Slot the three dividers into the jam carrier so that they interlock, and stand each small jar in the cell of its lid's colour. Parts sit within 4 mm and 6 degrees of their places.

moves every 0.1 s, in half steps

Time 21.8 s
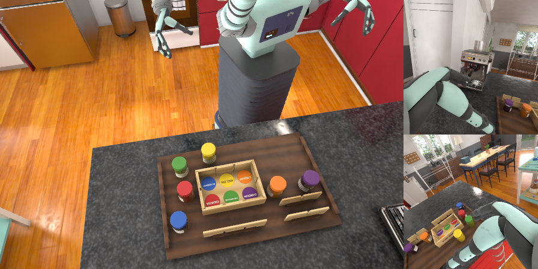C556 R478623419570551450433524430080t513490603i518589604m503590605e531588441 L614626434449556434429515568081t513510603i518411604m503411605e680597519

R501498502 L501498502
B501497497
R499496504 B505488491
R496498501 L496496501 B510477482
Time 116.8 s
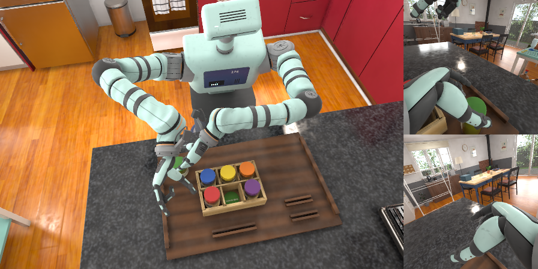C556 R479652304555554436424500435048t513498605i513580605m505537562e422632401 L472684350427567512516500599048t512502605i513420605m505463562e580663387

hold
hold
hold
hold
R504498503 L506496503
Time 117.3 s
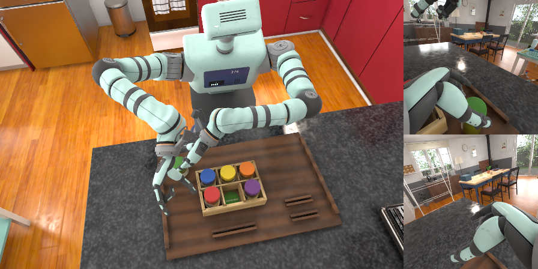C556 R479652304555554436424500435048t513498605i513580605m505537562e422632401 L473684350427567512516500599048t512502605i513420605m505463562e580663387

R505498505 L508496503
R505496505
hold
hold
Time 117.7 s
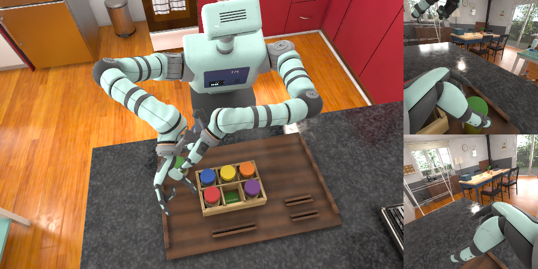C556 R480652304555554436424500435048t513498605i513580605m505537562e422632401 L473684350427567512516500599048t512502605i513420605m505463562e581663387

L501516504500502500500i500501500
L501532504t500494500i500507500
L501534504t500489500i500511500
L501526504i500511500
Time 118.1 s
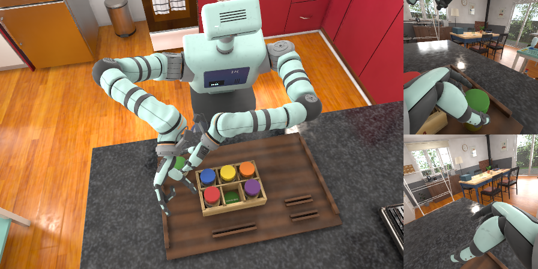C556 R480652304555554436424500435048t513498605i513580605m505537562e422632401 L473690350427567513517500599037t512495605i513428606m505463562e581667387

L501512504t500490500i500511500
L502502502t500491500i500505500
Lt500502500i500501500
Lt501496499i501506499m500500499
Lt501490499i501513498m500500497
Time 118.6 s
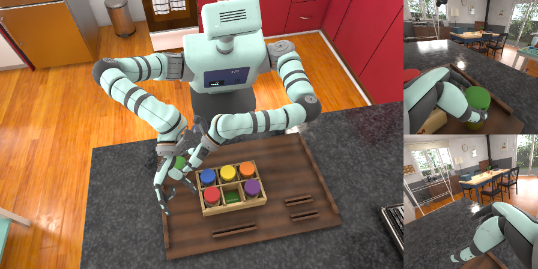C556 R480652304555554436424500435048t513498605i513580605m505537562e422632401 L473692350427567513517500599030t513491605i513433605m505463562e581668387

Lt501485498i501516497
L501494504t501482498i502517497m500500497
L501478504i502517497m500500497
L504456503t501482497
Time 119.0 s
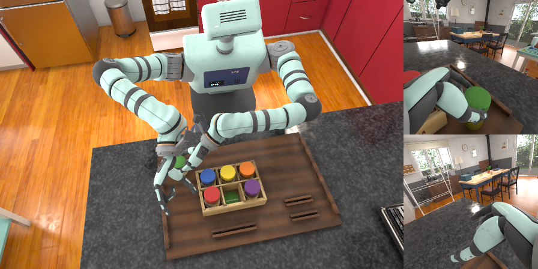C556 R480652304555554436424500435048t513498605i513580605m505537562e422632401 L473690350427567513517500599029t512490605i513435605m505463558e581667387

L508430499500502500500m500500497
L515412494500504500500
L533408485500506502500
L553414474500508502500m500500498
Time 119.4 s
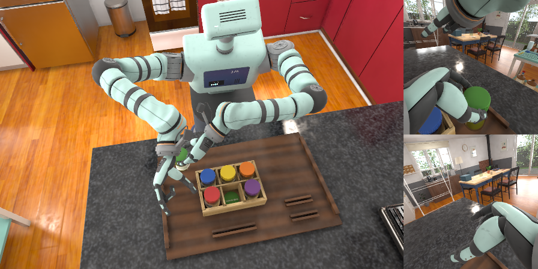C556 R480652304555554436424500435048t513498605i513580605m505537562e422632401 L478672347427567515520500598029t512490604i513434605m505463555e583658389

L571428460500508500500
L580442451500508500500
L587460448500508500500m500499498
L591476447498508500500
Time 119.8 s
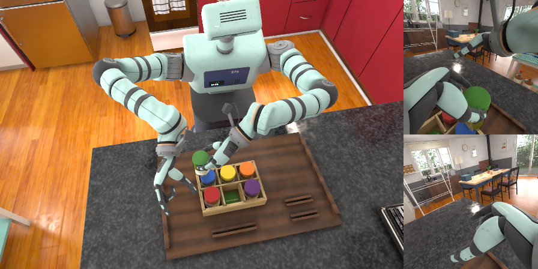C556 R480652304555554436424500435048t513498605i513580605m505537562e422632401 L493662338428567520526499597029t512490604i513434605m505463554e591655390

L591496447498510500500
L589514449500508500500
L577532457500508500500t503483498
L559548469498508500500
